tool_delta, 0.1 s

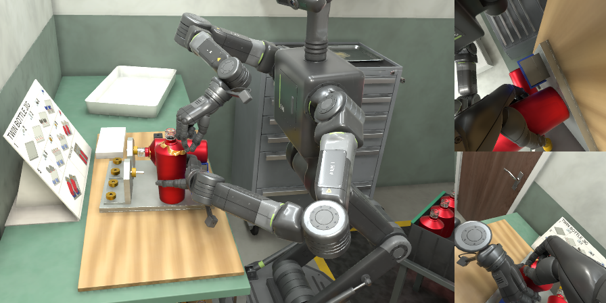R -72 546 1064, -12 99 -8, -88 -14 -46, 0, tips 15 40 124, 16 54 125, 6 44 71, -10 41 63, -21 40 56. L -129 664 1111, -84 29 45, -48 -4 -88, 70, tips 15 0 125, 20 -85 125, 3 -84 125, -12 -84 121, -27 -97 106. Base. Camera 762, 2 46 89, 100 -5 0

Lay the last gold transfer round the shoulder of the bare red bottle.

R495496499498501492501t500501500i499500500m500500500r500500500l500500500 L500500500500500500485t498458496i500522497m500514498r501508499l500500500 B500500500
